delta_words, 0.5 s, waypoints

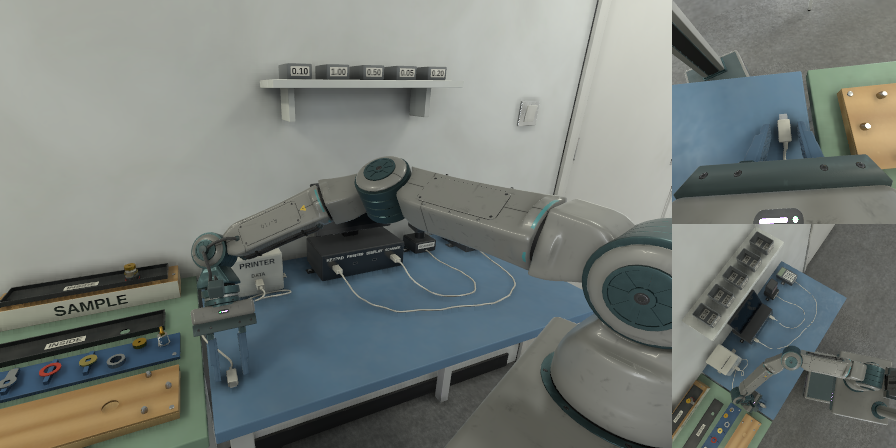R -191 485 511, 20 82 -54, -93 0 -36, 38. Camera 503, 0 36 93, 100 0 0

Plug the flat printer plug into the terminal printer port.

R up 6 close 38
